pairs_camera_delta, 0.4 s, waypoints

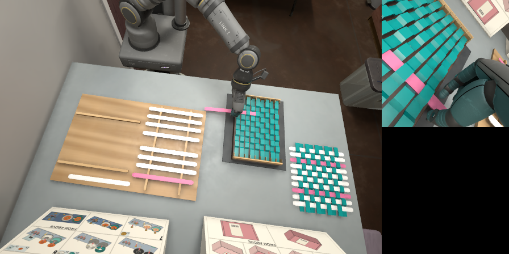R 170 -65 721, -4 24 97, -14 96 -24, 12, tips 12 21 105, 12 55 106, 5 37 61. Base. Camera 690, 5 -33 -94

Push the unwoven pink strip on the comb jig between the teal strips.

position x=-4 y=-2 z=-3 rotation rx=-0.5 ry=+0.0 rz=+0.0 grip=+1 thumb thumb_x=+0 thumb_y=+0 thumb_z=-1 index index_x=+0 index_y=+2 index_z=+0 middle middle_x=+0 middle_y=+0 middle_z=+0 | base forward=+0 left=+0 turn_left=+0.0
